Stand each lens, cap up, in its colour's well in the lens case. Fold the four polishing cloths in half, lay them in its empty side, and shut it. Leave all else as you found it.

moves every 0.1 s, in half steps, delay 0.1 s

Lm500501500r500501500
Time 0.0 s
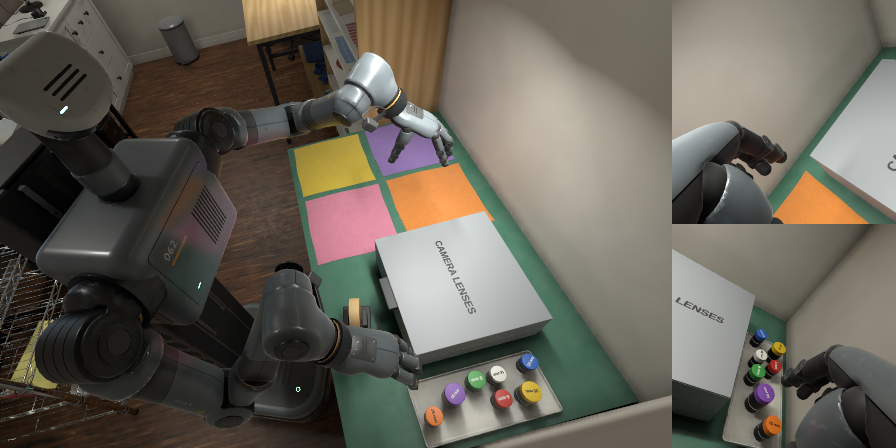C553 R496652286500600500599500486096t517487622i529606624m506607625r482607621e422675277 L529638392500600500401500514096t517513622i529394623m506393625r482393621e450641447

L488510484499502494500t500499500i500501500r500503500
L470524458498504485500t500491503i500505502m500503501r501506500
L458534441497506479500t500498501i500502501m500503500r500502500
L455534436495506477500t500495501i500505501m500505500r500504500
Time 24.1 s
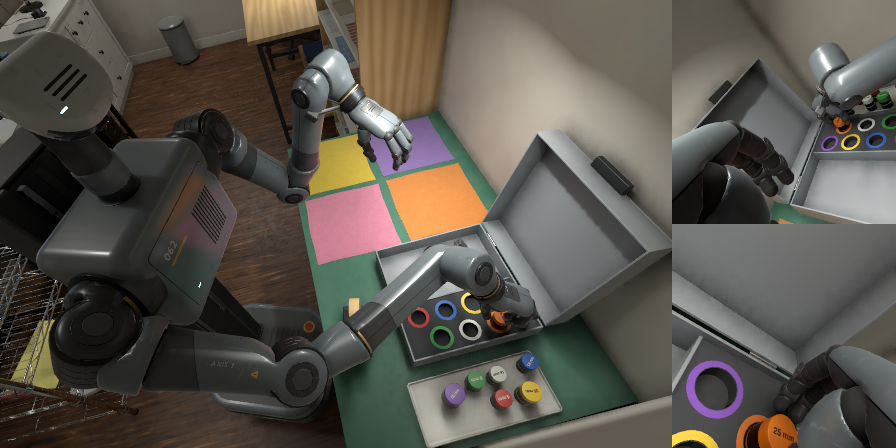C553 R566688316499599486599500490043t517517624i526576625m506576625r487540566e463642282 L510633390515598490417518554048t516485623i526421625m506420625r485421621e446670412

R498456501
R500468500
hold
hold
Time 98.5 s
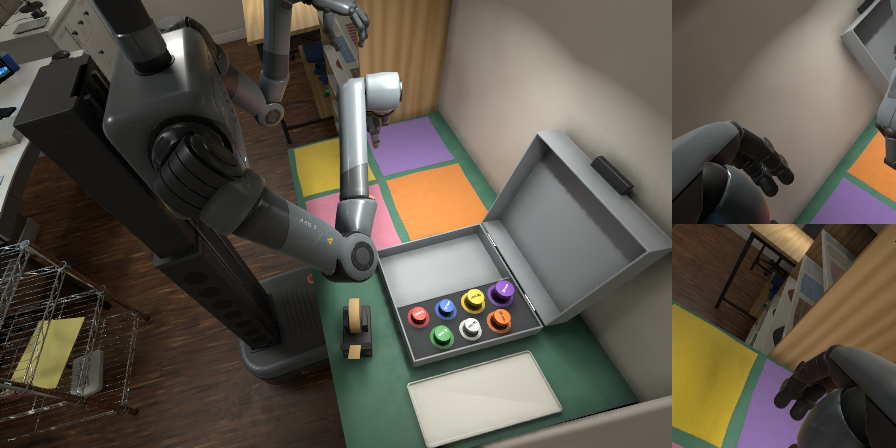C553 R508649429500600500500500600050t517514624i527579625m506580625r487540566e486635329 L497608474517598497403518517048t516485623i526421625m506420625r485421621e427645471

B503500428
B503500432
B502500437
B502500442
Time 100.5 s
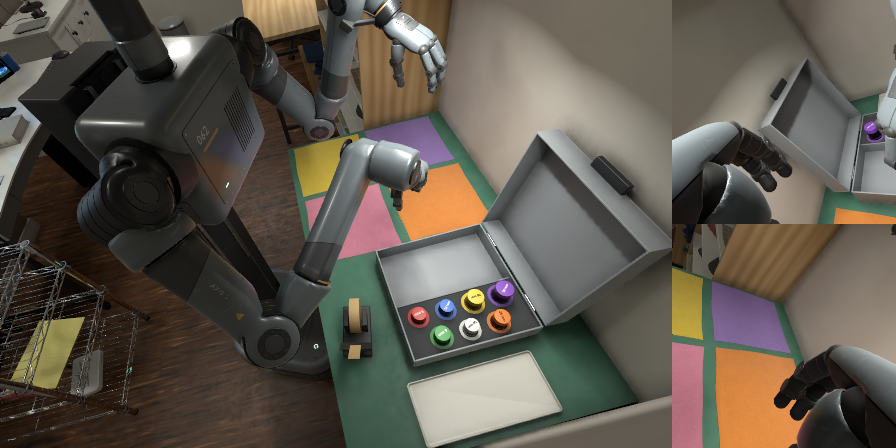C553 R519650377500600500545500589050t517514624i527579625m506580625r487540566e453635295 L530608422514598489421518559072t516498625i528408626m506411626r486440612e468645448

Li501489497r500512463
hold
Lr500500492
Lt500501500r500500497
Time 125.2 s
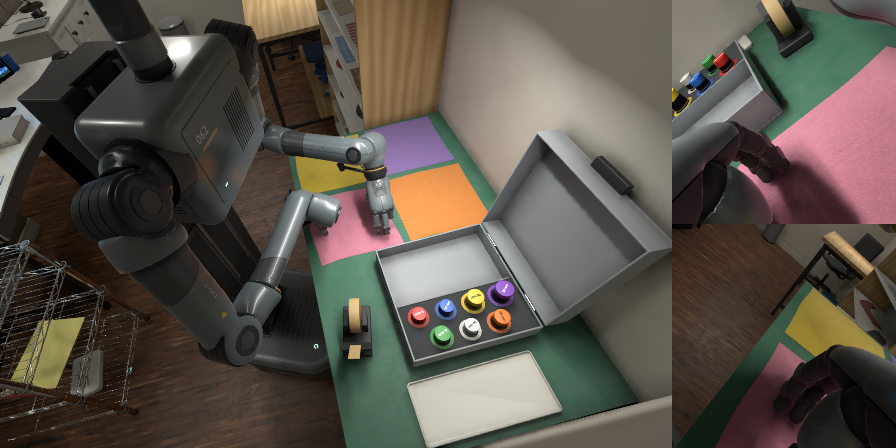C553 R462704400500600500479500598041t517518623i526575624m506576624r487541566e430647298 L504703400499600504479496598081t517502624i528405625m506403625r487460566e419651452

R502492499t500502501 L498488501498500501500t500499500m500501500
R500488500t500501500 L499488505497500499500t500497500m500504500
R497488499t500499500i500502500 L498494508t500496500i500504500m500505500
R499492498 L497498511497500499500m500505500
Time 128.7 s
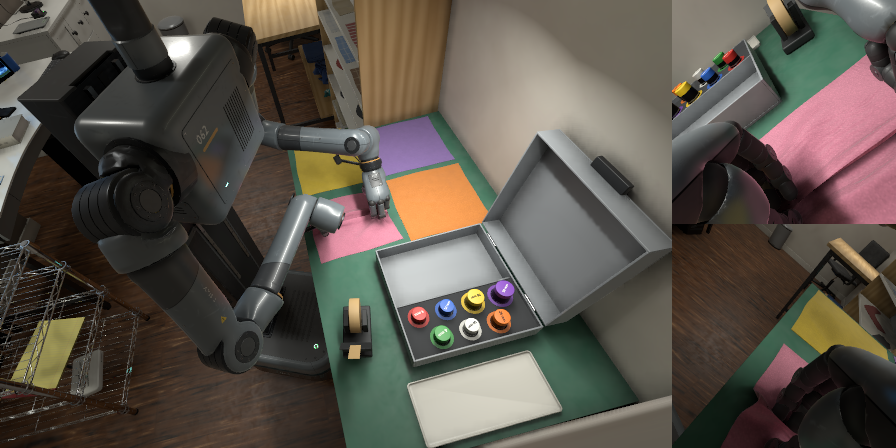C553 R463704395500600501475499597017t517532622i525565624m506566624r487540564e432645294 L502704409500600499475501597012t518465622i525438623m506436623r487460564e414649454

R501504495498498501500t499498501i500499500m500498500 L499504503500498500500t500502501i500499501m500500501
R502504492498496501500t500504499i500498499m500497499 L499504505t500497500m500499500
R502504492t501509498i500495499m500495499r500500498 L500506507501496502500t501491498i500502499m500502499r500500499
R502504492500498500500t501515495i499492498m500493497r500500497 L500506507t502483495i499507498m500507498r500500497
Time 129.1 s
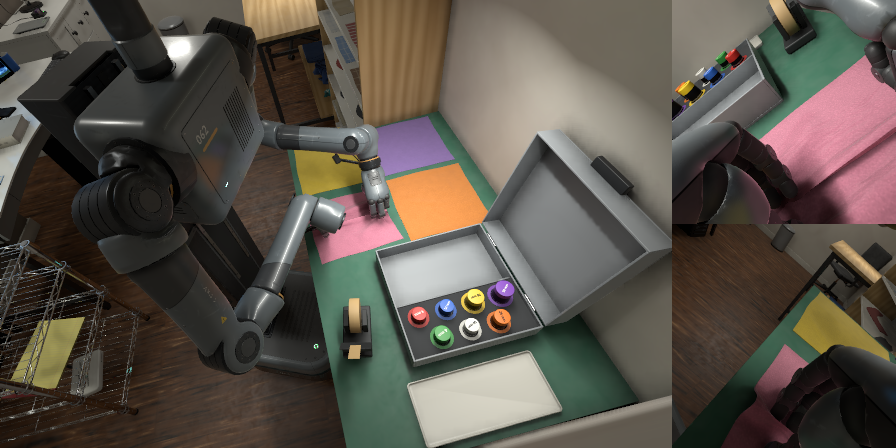C553 R463704395500600501473499596017t517532623i525565625m506565624r487541566e432644294 L502704409501600499474502597019t517470623i525435625m506434624r487460566e413649455

R501504495500498500500t502521492i499488497m500490496 L500504507t503476491i499512496m500512496
R503502493500498500500t503522490i499486495m500488495r500500497 L498504508502498499500t503476489i499514495m500513495r500500497
R501502495500498500500t503518491i499487495m500490496r500500497 Lt502482492i499513496m500510496r500500497
R501502495500498500500t503518491 L499502505501498502500
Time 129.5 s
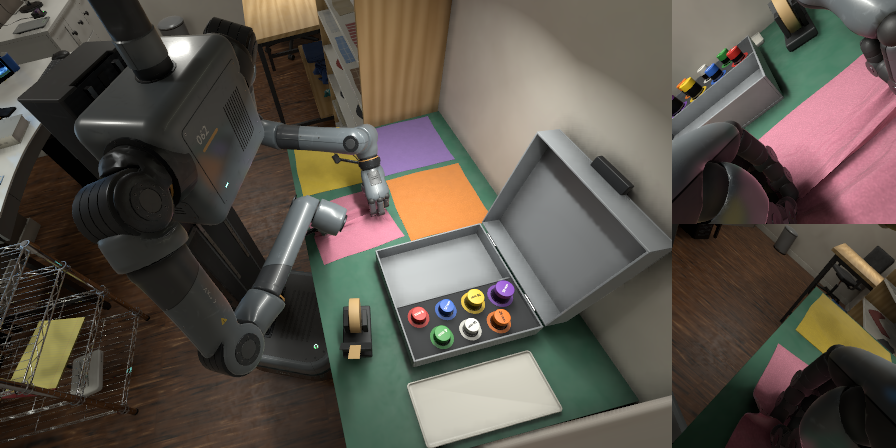C553 R464704393500600501472499596000t518545619i525560623m506558622r487541563e433644293 L501704410500600499472501596000t519450617i525440623m506443621r487460563e412649455

R501502495498498501500i499487495m500491496r500500497 L500504507501496502500i499513495m500505498r500500497
R501502495t503519491i499486495m500490496 L499504510t502488494i499515495m500505499r500500497
R501502495r500501497 L499504510
Ri499485495 Lt502488494i499516495m500505499r500499498
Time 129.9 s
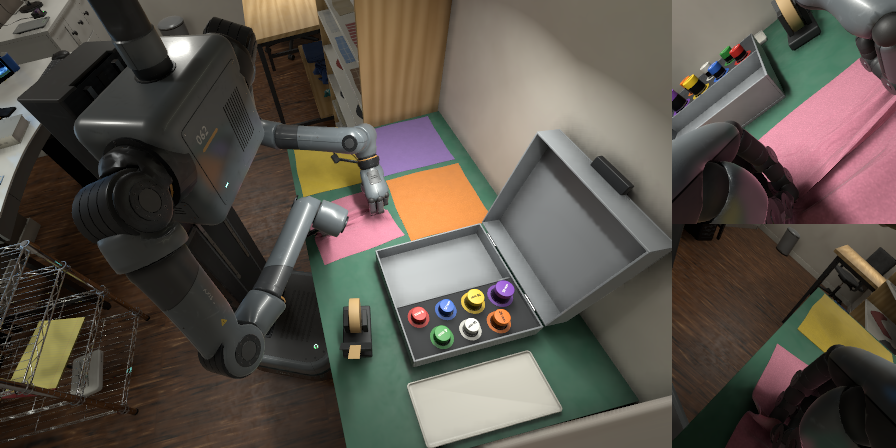C553 R464704392500600501471499596000t518546619i525560623m506557622r487541560e433643292 L501704411500600499470501595000t519446616i525440624m506448619r487460560e411649455

Rt503519490i499484494m500489495r500501498 Lt502488494i499517494r500499498
Rt503520490r500501498 Lm500505498
Rm500488495 Lt502487493i499518493r500499499
Ri499484494r500501499 Lm500505498
Ri499483494 Li498519493r500498499
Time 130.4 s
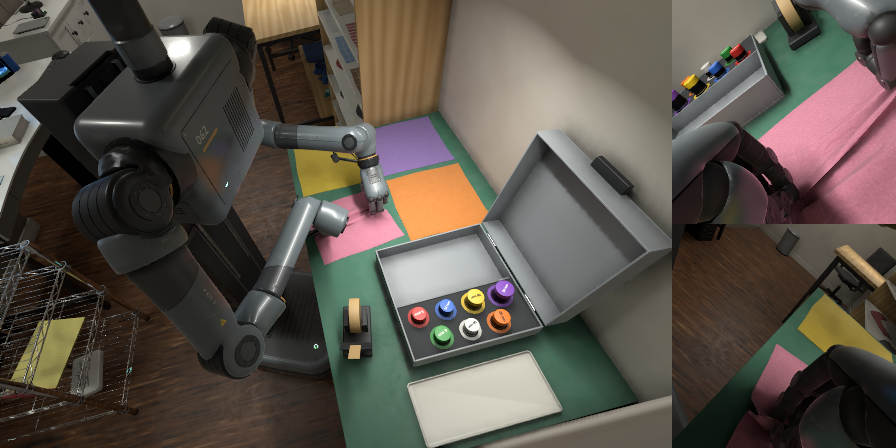C553 R464704392500600501471499596000t518546620i525560624m506557623r486542556e433643292 L501704411500600499470501595000t518445617i525440625m506451620r487459557e411649455

Rt503521489m500488494
Lt502487493
R502502499m500488494 L500504504m500505497
R500498500t503522489i499483493 L499500503t502486492
R500494500 L499498503503502501500
R498492501499500498500 L498494501i498519492
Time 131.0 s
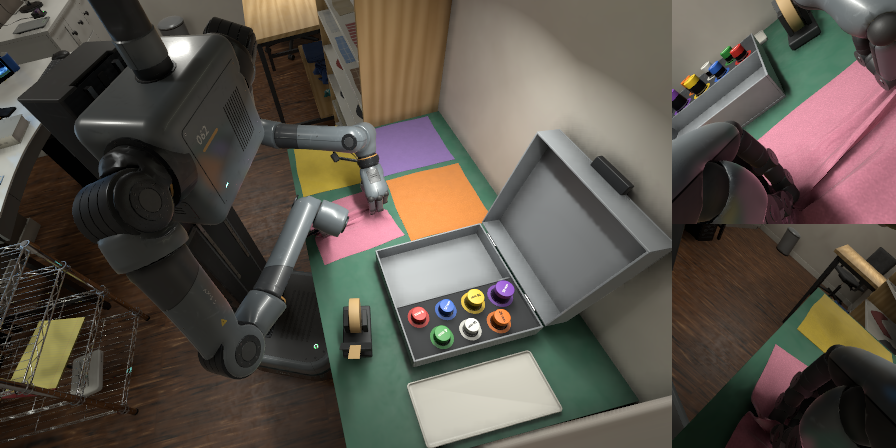C553 R464703392499600501471499596000t518546620i525560624m506556623r486543556e433643292 L501703412500600499470501595000t518445617i525440625m506451620r486457556e411649455

R499488503 L501488497
R498482504m500488494 L500482496
R500478504500502500500 L501478495500502500500
R500478504 L501478495t498511506i499506499m500496505r501503511
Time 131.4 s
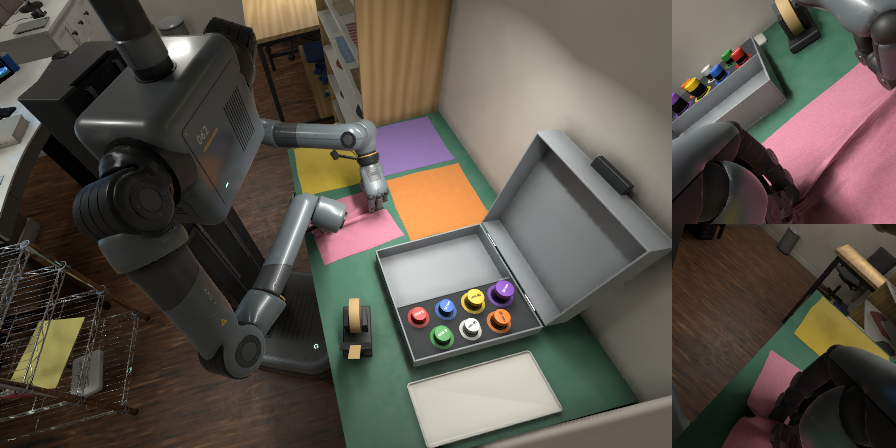C553 R464700393500600500471500596000t518546620i525560624m506556623r486543556e433643292 L501700411500600500471500596000t518445617i525440625m506452619r486457556e411648455

R499478505498502501500i499482493 L502478496
R499476505500502500500 L501476497500502500500i499507500m500497505
R499474505500502500500 L500474496t499510504i499509499m500498502r500500503
R497470507500502500500t503522488m500488494 L501468495500502500500t499506502i499507498m500499501r500500499e505504497
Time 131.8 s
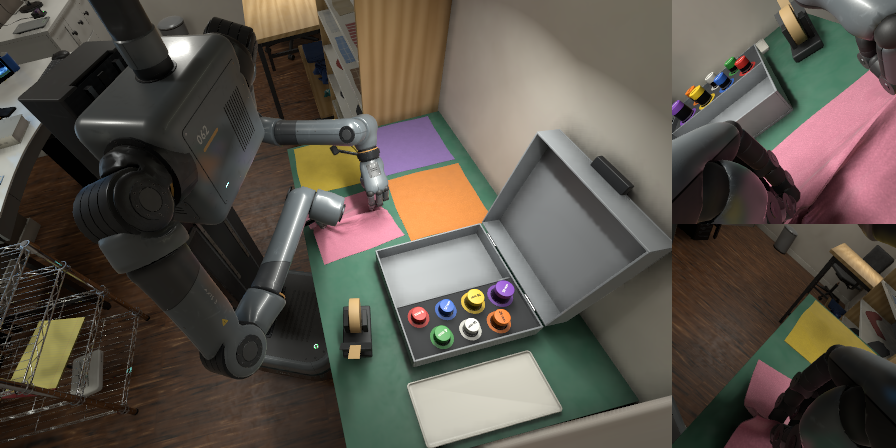C553 R464696394500600500472500596000t518546620i525560625m506556623r486543556e434643292 L501696411500600500472500596000t518448620i525440626m506451623r487460567e412648456

R499476505500502500500 L501476495r500500497
L501490497500502500500t499505501
R500498500 Lt498504501r500500497
Lt498505501r500499498
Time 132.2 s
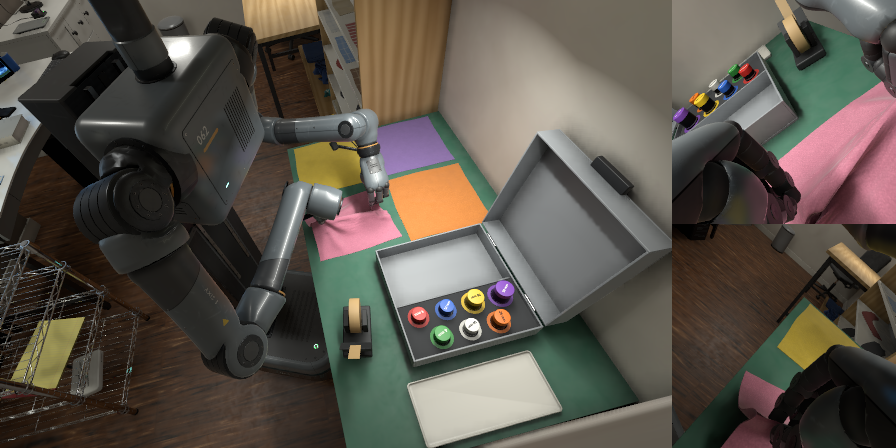C553 R464691394500600500474500596000t518546620i525559625m506555623r486543556e435643292 L501691410500600500474500597000t518450620i524442626m506452623r487460564e413649456

L500500500i500505499r500499498
hold
Lt498505501i500504499r500500499
Lr500500499
Rt503523488 Lm500497502
hold
Lt499505501i500503499
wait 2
Rm500487493
hold
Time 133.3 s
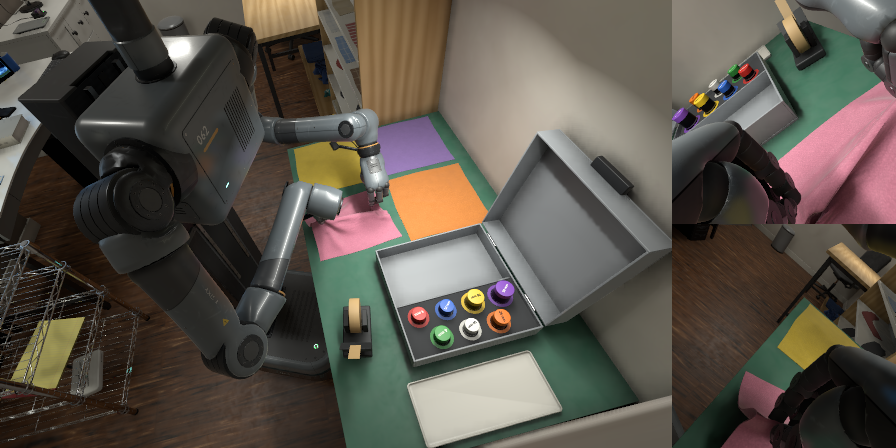C553 R463691394500600500474500596000t518546620i525560625m506556623r486543556e435643292 L501691410500600500474500597000t518452619i524443626m506453623r487459561e413649456

Lm500496502
Li500502500
hold
hold
Lt499504501i500502499
hold
Lt499504501
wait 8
Li500502499
Lt499502501
hold
hold
hold
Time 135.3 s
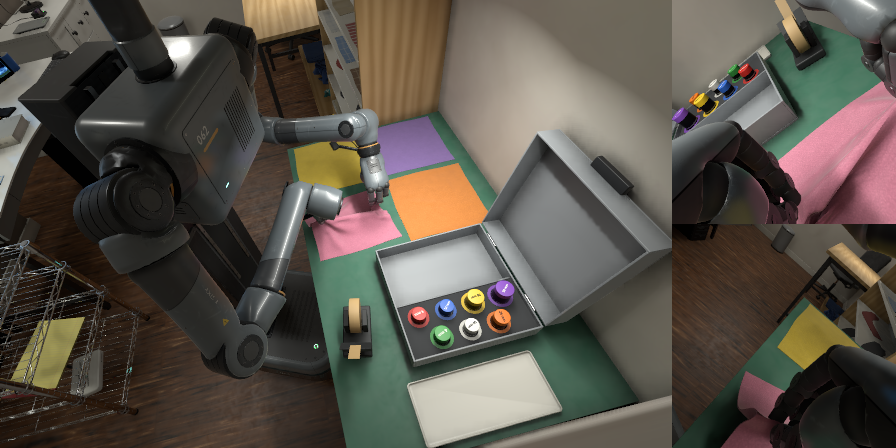C553 R463691394500600500474500596000t518546620i525560625m506555623r486543556e435643292 L501691410500600500474500597000t518455620i524444625m506450625r487459561e413649456

Li500502500
Lm500500499
Lm500501500
Lt499501501m500501500
Lm500500501
Li500502499
hold
Lm500500499
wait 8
Lt499500501i500503499
hold
hold
hold
hold
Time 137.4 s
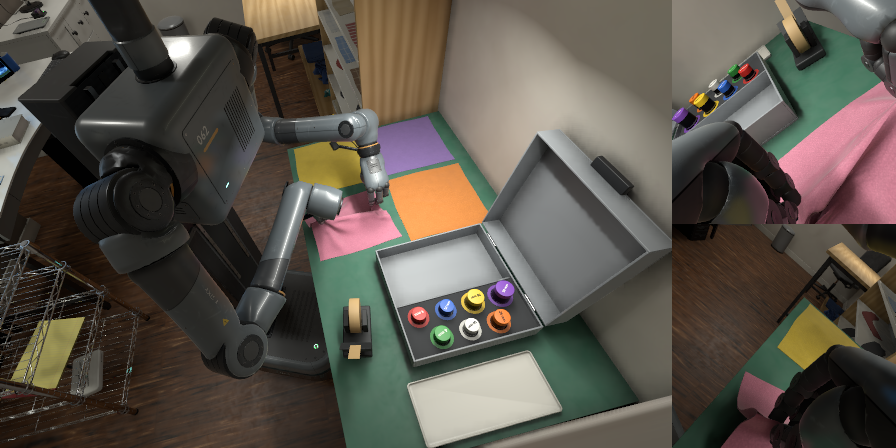C553 R463691394500600500474500596000t518546620i525560625m506555623r486543556e435643292 L501691410500600500474500597000t517455621i524444625m506449625r487459561e413649456

hold
Lt499501500
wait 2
Li500502499
hold
Lt499503501i500501500m500499500
Lt499511502i500495501m500492501r500500502
L499502498t499512502i500496500r500501504
L500504496500502500500t499518501i501490500m500487501r500501505
L500506493t500507500i500497499m500495500
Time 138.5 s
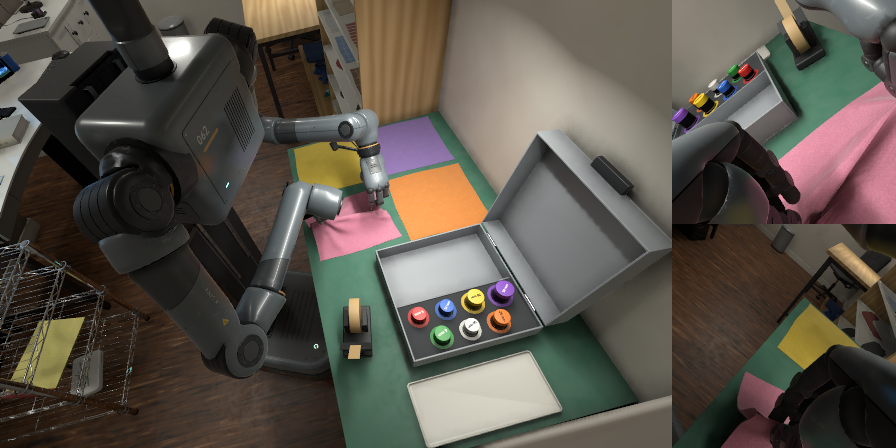C553 R463691394500600500474500596000t518546620i525560625m506555623r486543556e435643292 L501691409500600500474500597003t517462622i525441626m506444625r487459563e413649456

R500502500500502500500 L502504492t500508500i501494499m500492499
R500504500 L502504492497500499500t500503501i500498500m500496500
R499508503 L500504493t500508501i501492500m500491500
R499512503 L501504495499502498500t500504501i500495500m500496500
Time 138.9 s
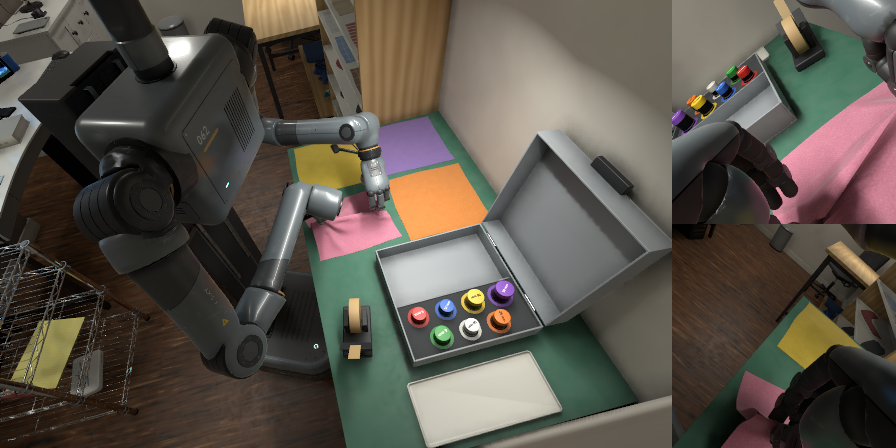C553 R464692394500600500474500597000t518546620i525560625m506555623r486543556e434643292 L502692407500600499475501597023t516473623i525434625m506434625r487460566e414649455

R499512503 L503506493t500508500i501491500m500492500
R498512504502502499500 L501510495t500511500i501489499m500489499
R498512504 L501516497t501512500i501488500m500487500
R499512503 L499522498
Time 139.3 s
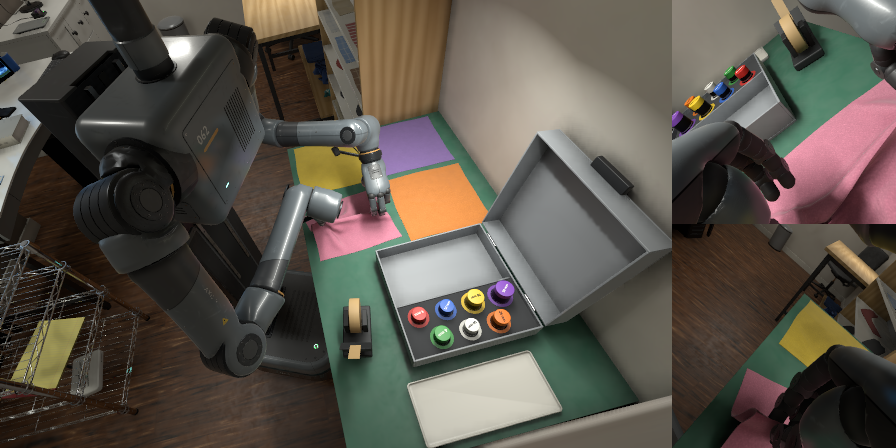C553 R463694395500600500475500597000t518546620i525560625m506555623r486543556e434644293 L502694406501600499476501597039t516481623i526425625m506426625r487460566e414649455

R500512504 L500524500m500496500
R500514504 L500524500t500502500
R499514503500502500500 L500524500
R498510501 L500522500
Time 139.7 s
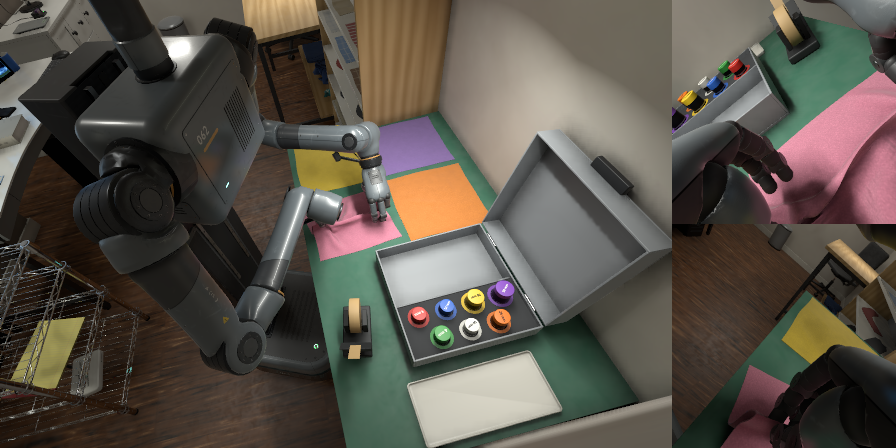C553 R463697396500600500475500597000t518546620i525560625m506555623r486543556e433644294 L502700406501600499476501597056t517489623i527417625m506417625r487460566e414650455

L500514500
L500510500
L500508500
L500508500
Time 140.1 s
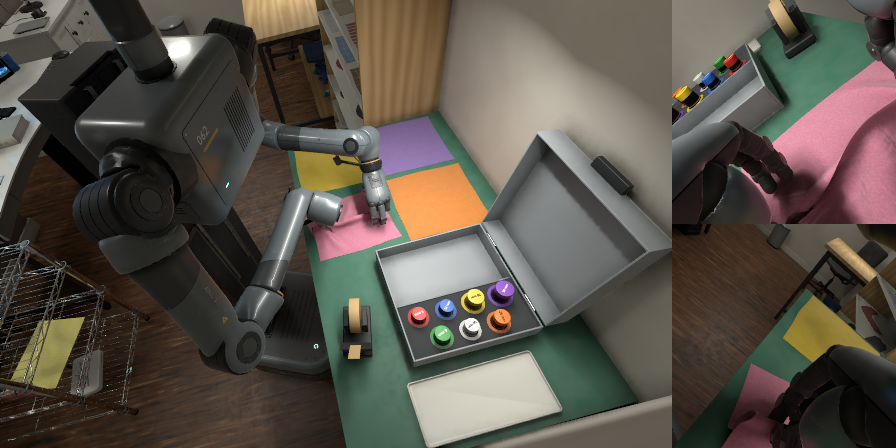C553 R463698396500600500476500597000t518546620i525560625m506555623r486543556e433644294 L502703406501600499476501597056t517490623i527417625m506417625r487460566e414650455

L500510500
L500508500
hold
Lm500499500
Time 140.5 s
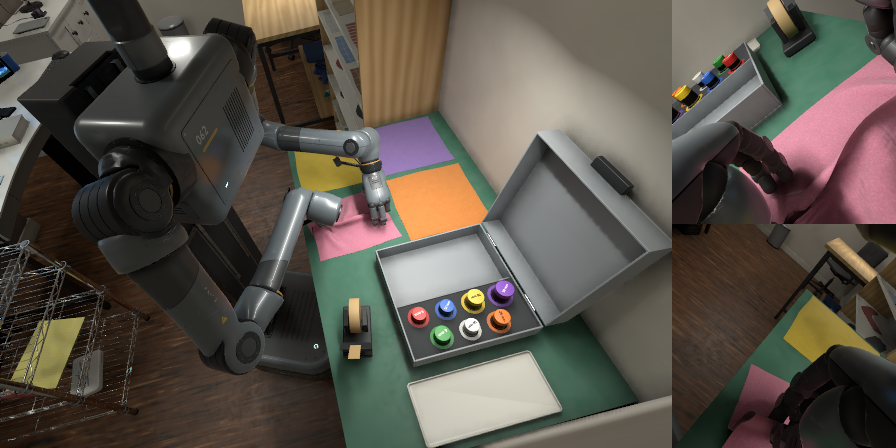C553 R463698396500600500476500597000t518546620i525560625m506555623r486543556e433644294 L502704406501600499476502597056t517490623i527418625m506418624r487460566e414650454

hold
Lt500499500
hold
Li500499500
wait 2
Lt499498501
Lt499500501i500496500m500496501
Lt499501501
Lt499502500i500495499m500495500
Lt499504500i500497500m500494501
Lt499506499m500492500
